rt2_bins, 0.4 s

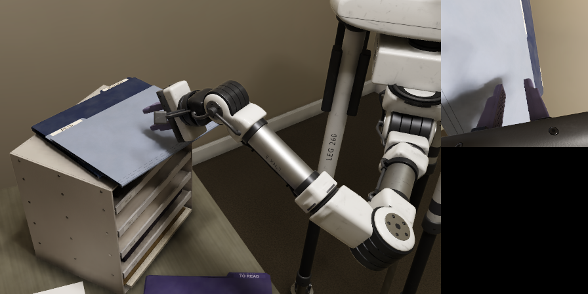R 429 -534 1163, -35 -78 -52, -21 -47 86, 28. Camera 1296 -178 1776, -78 -19 -59, -25 97 3

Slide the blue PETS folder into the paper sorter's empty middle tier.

0 155 182 124 79 150 121 190
